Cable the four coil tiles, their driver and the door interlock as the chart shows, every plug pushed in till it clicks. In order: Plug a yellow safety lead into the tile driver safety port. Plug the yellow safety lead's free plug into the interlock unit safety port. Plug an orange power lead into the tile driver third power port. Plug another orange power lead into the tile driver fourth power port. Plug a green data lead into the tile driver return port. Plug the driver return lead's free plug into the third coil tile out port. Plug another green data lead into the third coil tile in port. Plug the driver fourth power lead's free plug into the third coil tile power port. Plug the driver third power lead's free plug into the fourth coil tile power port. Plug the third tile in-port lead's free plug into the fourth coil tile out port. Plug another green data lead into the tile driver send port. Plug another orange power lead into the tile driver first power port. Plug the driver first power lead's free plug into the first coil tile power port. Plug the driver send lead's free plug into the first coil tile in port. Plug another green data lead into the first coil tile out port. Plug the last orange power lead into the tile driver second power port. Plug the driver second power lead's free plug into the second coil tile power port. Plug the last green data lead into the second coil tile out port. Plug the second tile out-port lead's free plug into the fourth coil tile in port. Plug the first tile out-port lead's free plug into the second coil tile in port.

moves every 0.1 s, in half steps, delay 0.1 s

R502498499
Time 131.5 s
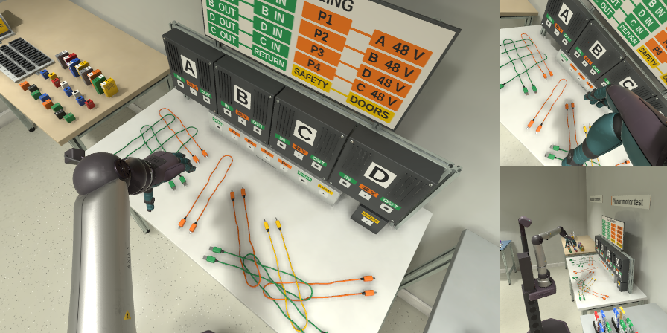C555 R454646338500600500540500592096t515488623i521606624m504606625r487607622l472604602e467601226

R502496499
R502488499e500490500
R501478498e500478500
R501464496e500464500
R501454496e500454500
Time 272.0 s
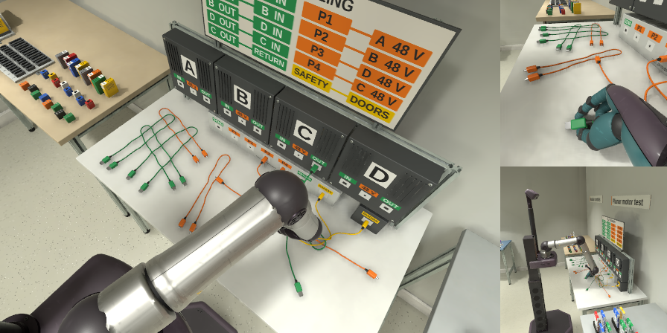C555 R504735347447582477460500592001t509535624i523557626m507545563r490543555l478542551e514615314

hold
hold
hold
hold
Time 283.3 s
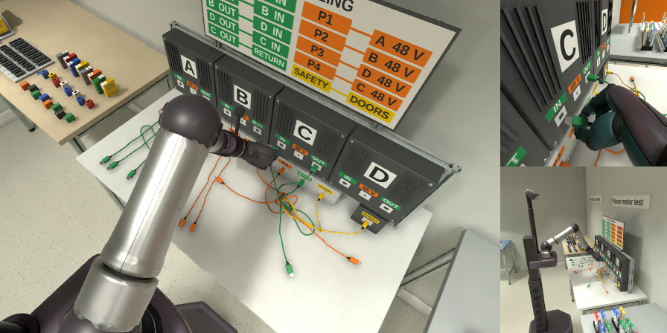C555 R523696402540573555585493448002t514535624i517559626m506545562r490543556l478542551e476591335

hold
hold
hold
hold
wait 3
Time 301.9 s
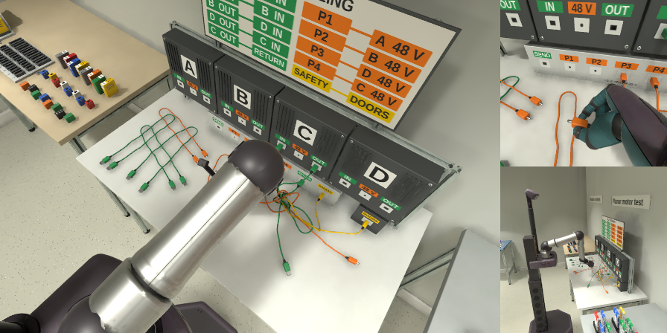C555 R479721397459582540569500572003t516535625i516560626m507545563r490542556l478542551e502601323

R535426485500530500500i501489497r500501499
R545442481500538500500i501490497
R551452479502544501500
R556456478502548501500i502488496
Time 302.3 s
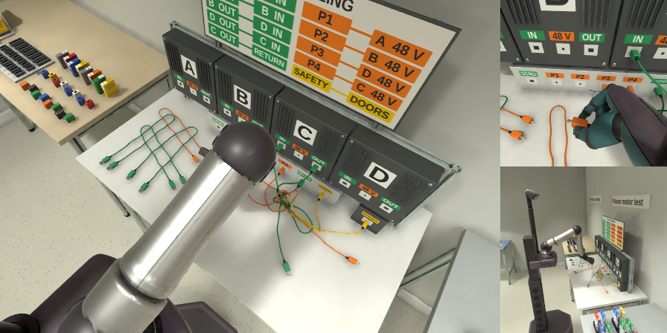C555 R486710395467582547581500558003t516535625i516560626m507545563r490543556l478542551e497589321

R556458478500550500500t502514496i502486496
R556460478500550500500t502516495i502485495
R556460478500550500500t502518494i503483494
R556462478500550500500t502520493i503481493
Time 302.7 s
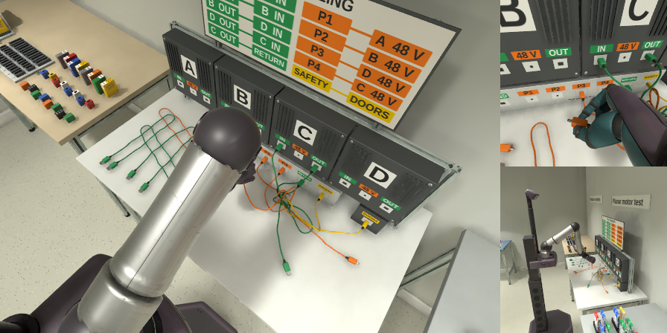C555 R495704392480581554594500534002t516535625i516560626m507545563r490543556l478542551e491582321

R558464478500550500500t502521492i504479492
R557466480500550500500
R557468480501550498500
R557472482501550498500t502519493i501481492
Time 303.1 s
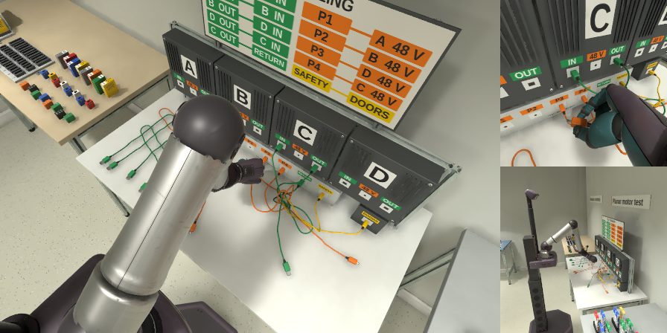C555 R505699390495581558600500508002t516536625i519560626m507545563r490543556l478542551e484577321

R557476480502550499500t502517494i499483493
R555480480502550501500t503519493i500481492
R557484480502550501500t503517494i502483494
R557488480500550500500t502511496i502489496
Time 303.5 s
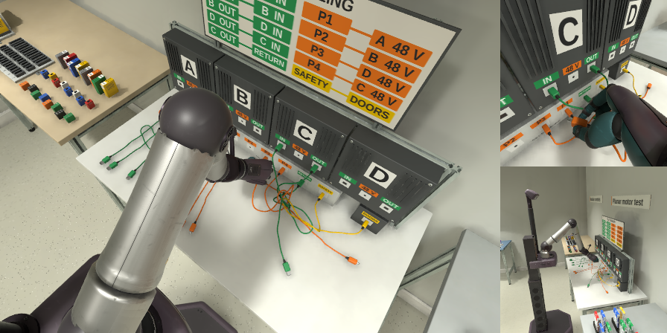C555 R515695387512581558598500481002t517535625i516559626m507545563r490543556l478542551e481576322

R557492482500550500500t500510497i501490497
R557496482500550500500i501490497
R558498487500548500500
R558502493500544500500
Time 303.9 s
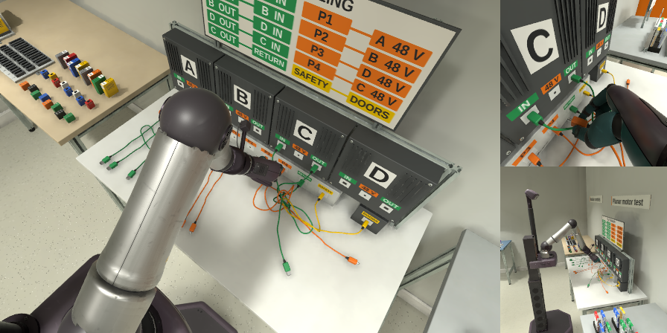C555 R524694385527581553589500455003t518535625i515560626m507545563r490543556l478542551e482578324

R558506508500538500500
R558510522500528500500
R555510536500518500500
R546508537
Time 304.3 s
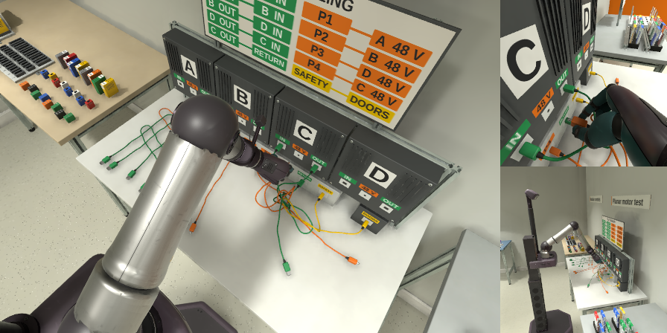C555 R534696388535581547580500440003t518535625i515560626m507545563r490543556l478542551e485585327

R529506529
R517502515
hold
R502498499
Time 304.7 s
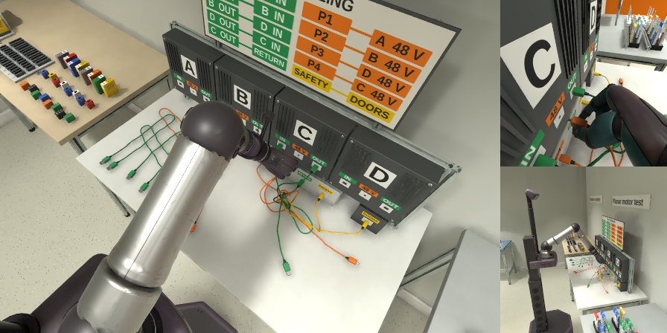C555 R538697392536581547579500439003t518535625i515560626m507545563r490543556l478542551e486588328

hold
hold
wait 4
Rt499511497
hold
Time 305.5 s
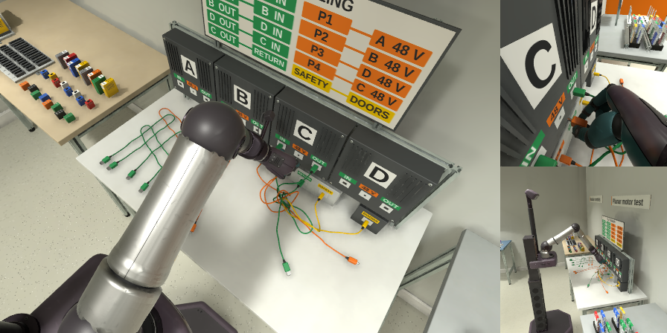C555 R538697392536581547579500439003t518535625i515560626m507545563r490543556l478542551e486588328

hold
hold
hold
hold
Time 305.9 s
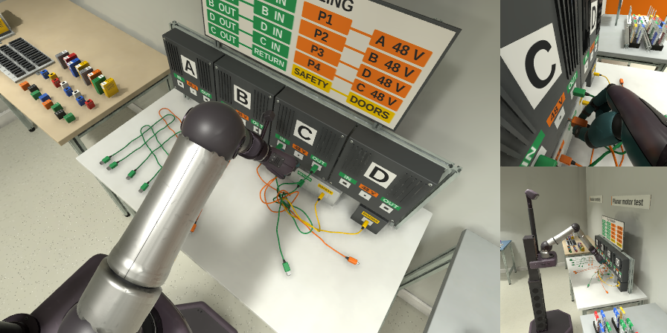C555 R538697392536581547579500439003t517535625i515560626m507545563r490543556l478542551e486588328

hold
hold
hold
hold
hold
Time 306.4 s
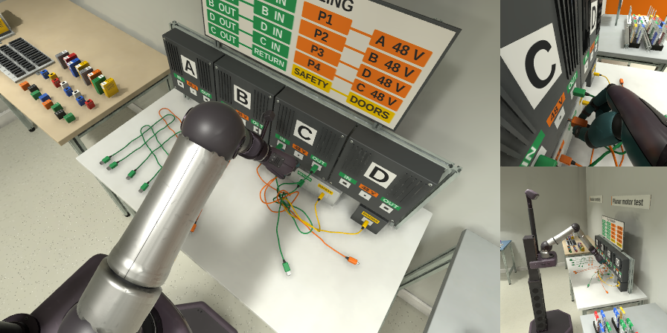C555 R538697392536581547579500439003t517535625i515560626m507545563r490543556l478542551e486588328

R507498506495498505500
R515496514487496509500
R517496515
R513498512492498506500
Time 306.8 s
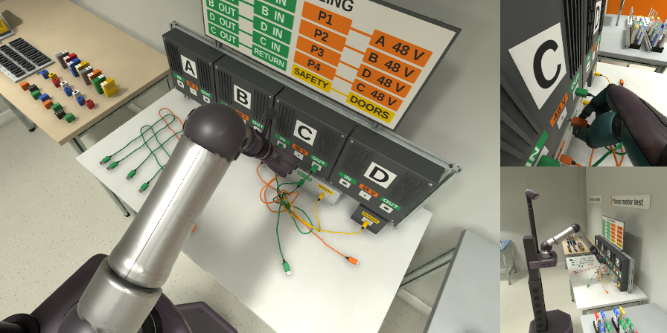C555 R539696393533584543580500440003t517535625i515560626m507545563r490543556l478542551e488589328

R510498509
R510498509
hold
hold
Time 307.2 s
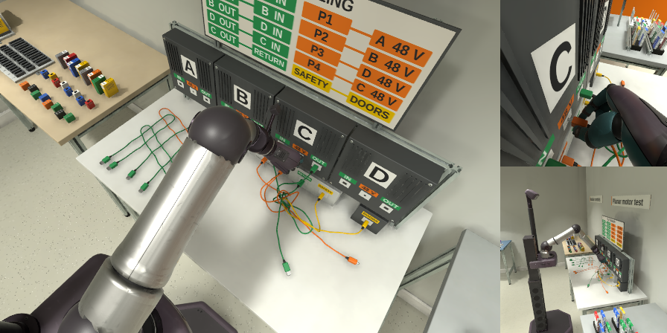C555 R541697395532585542580500440003t516535625i515560626m507545563r490543556l478542551e489591328

R502498501t500511496i502488496
Rt500513495i502486495
Rt501515494i503484494
Rt501517494i503482494
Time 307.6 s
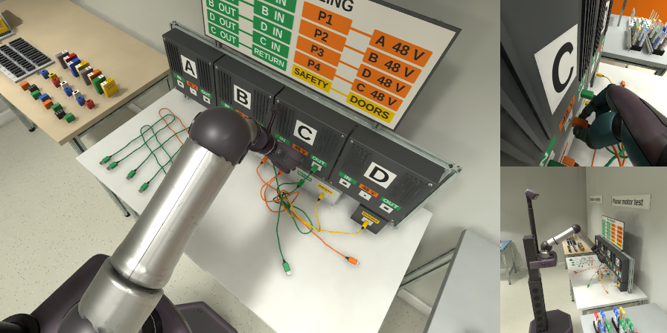C555 R541696395532585542580500440002t516535624i516560626m507545563r490543556l478542551e489591328

R500498500t502522491i504478491
Rt503530487i506470486
R499498502t503531486i506469485
R501498504
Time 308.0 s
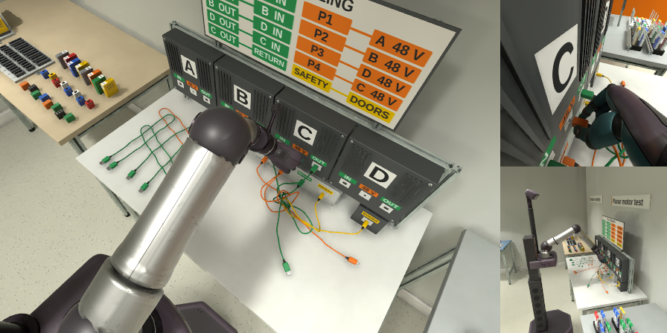C555 R541696395532585542580500440001t516536624i516560626m507545563r490543556l478542551e489591328

R502498507
R503498511
R506498516
R507498519
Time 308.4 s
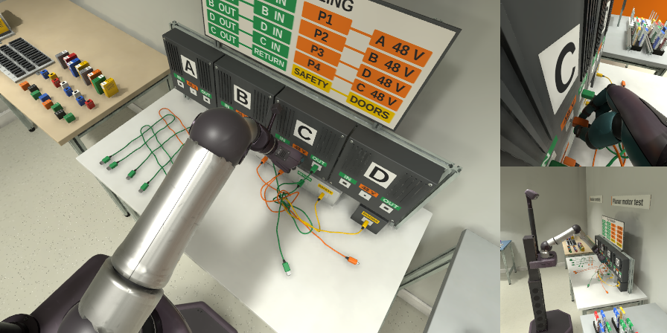C555 R541697396532585542580500440001t515537624i516560626m507545563r490543556l478542551e489592329

R507496521
R507496521t505529486
R505498518
hold
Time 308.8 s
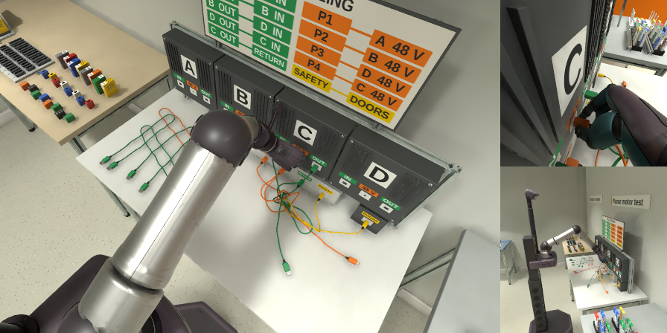C555 R542696397532585541579499439000t514537624i515560626m507545563r490543556l478542551e489593329

Rt507529487
hold
hold
R501498504t504515495i503483494
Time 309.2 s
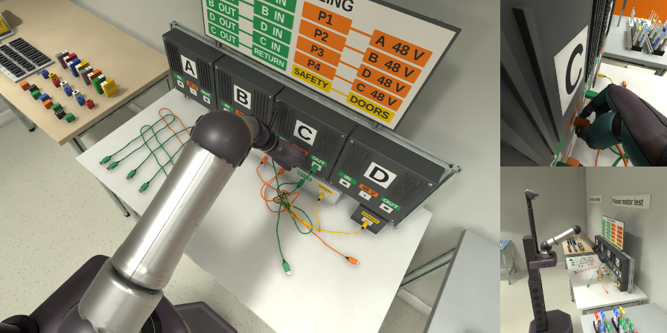C555 R542696397532585541579499439000t514537624i515561626m507545563r490543556l478542551e489593329

R499498496t499500500i500499500
Rt500498500i500502500
R498498493t500496500i500504500
R493488488t501491500i500507499m500500502r500499502l500499501
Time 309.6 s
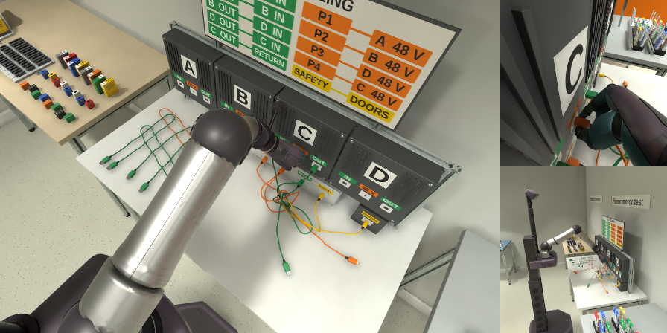C555 R542696398532585542580500440005t513535624i515564626m507545563r490543556l478542551e489592329

R484472477t501490500m500500504r500498506l501497503
R462456456t501493500i499503499m500499504r500499504l501498505
R443452435t501498500m499498508r500499503
R440458417500504500500i500498500m500498505r500499505l500500502
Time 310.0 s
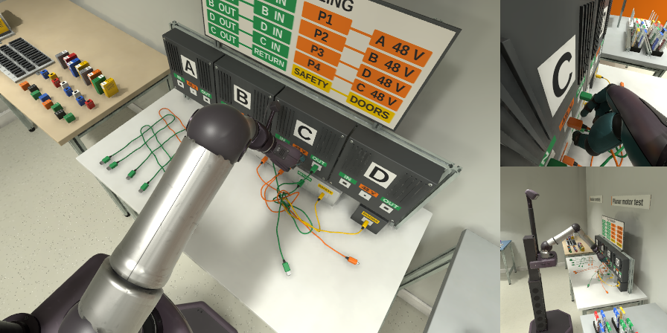C555 R537691392532585543580500440015t514526624i515569625m507544568r490541560l479539555e487585325

R453472406500512500500m500499504l500500503
R490496400500524500500m500500502r500500504
R528516396500534500500m500500502r500500502l500500503
R558534394501542498500
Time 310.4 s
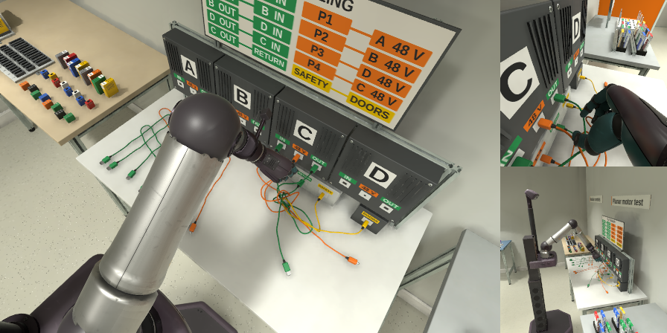C555 R534689377536584539574500432014t515526624i515568625m507542572r490540565l478539558e485578321

R575542394502546499500m500501502
R580550396502548499500
R582554396501550498500
R582558398501548498500
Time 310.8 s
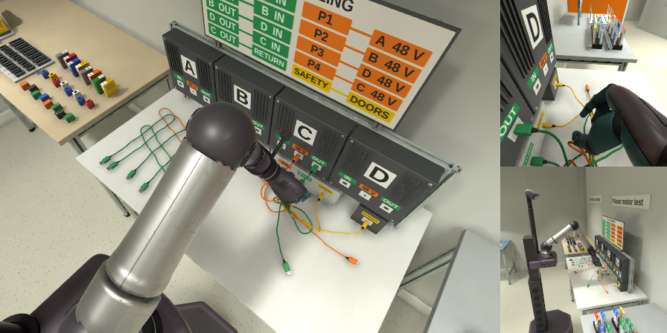C555 R546697361546584530554500416014t515526624i515567625m507543574r490540566l478539559e492582320

R581564400501548498500
R581566402501548498500
R579568399501548498500
R579568401501546496500
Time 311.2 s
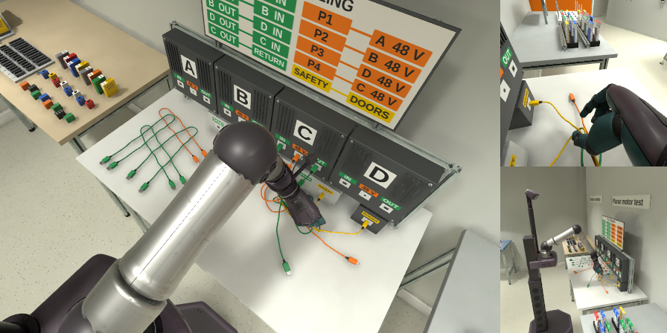C555 R560707345553583517530500405014t515526624i515567625m507543574r490540566l478539559e501592319

R579570401501546496500
R582574404501546496500
R583576409501544498500
R571572428501534498500
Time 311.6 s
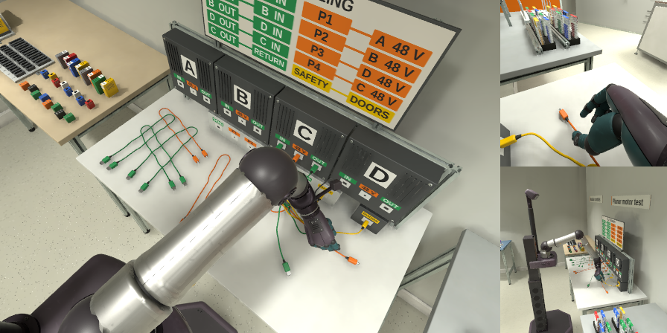C555 R573719330557582503506500400014t515526624i515567625m507543574r490540566l478539559e510605316

R557560451
R534540476500510500500
R516520488500504500500
hold
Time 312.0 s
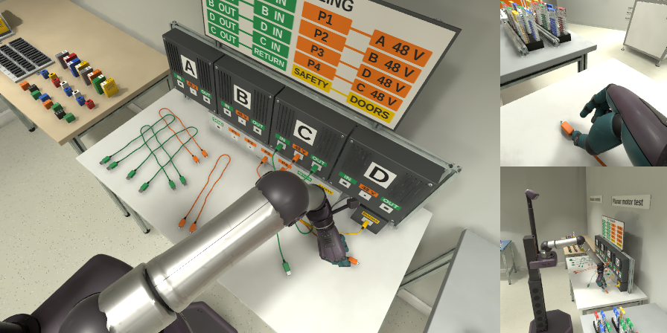C555 R580727324557582498496500400014t515526624i515567625m507543574r490540566l478539559e515615314

R501500498
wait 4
R498498499
R498498501
hold
hold
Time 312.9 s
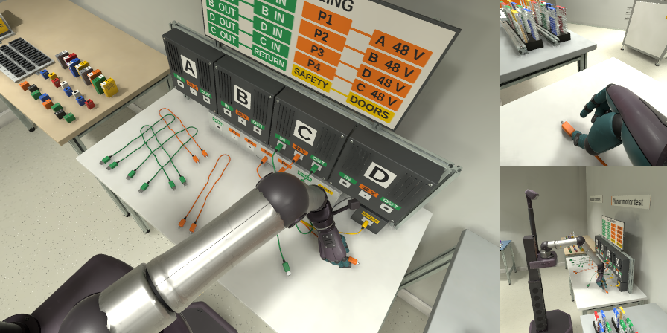C555 R581727324557582498496500400014t515526624i515567625m507543574r490540566l478539559e515616314

hold
R511520497
R524538496500498500500
R535552495
R535550495
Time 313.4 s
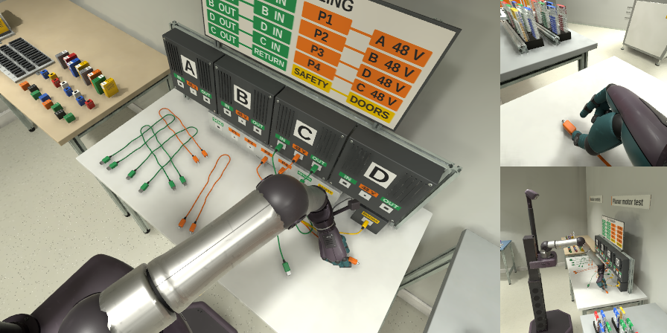C555 R583730324557582498497500400014t515526624i515567625m507543574r490540566l478539559e516621314

R524536496
hold
hold
R501502498
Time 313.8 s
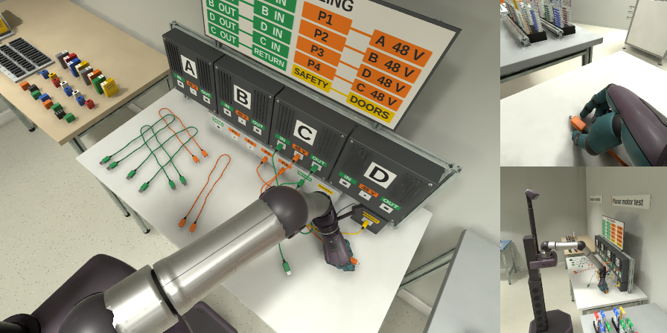C555 R586736324557582498497500400014t515527624i515567625m507543574r490540566l478539559e516627313

Rt500499501
hold
hold
hold
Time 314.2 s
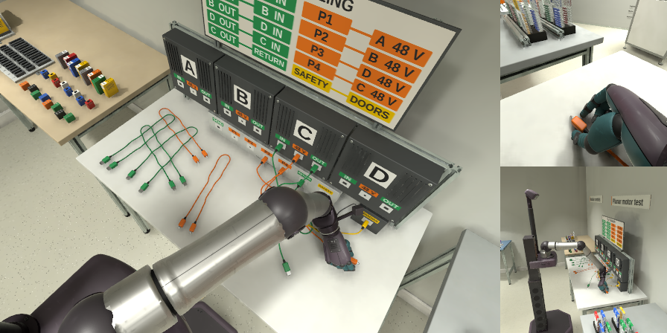C555 R587736324557582498497500400013t516527625i515567625m507543574r490540566l478539559e517627313

Rt499505500i500495500
hold
Rt499506500i500494500
Rt499506500i501494500
Rt499506500i501494500
